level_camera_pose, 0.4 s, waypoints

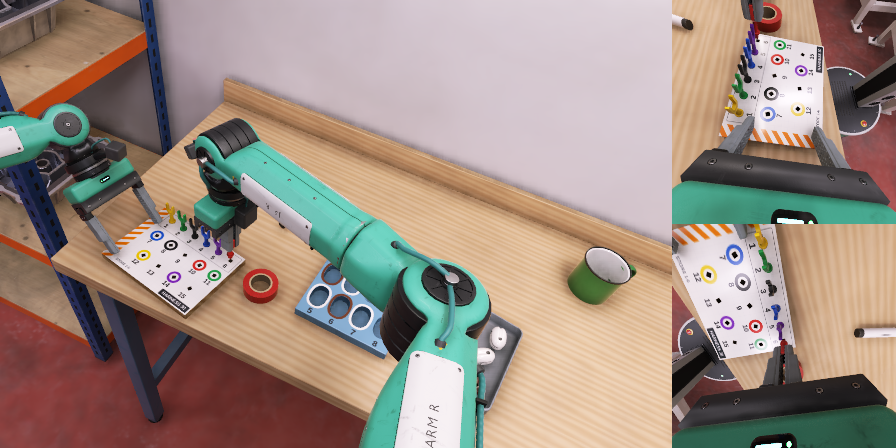R -88 681 549, -1 100 0, 57 0 82, 5. L -264 719 583, 52 77 -36, -57 0 -82, 84. Camera 1569, 11 74 67, 99 -14 0
R478670387499600500557500582005 L434680396552577464443500418084

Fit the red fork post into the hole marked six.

R478671388499600500556500583000 L434684395551579464443499418085
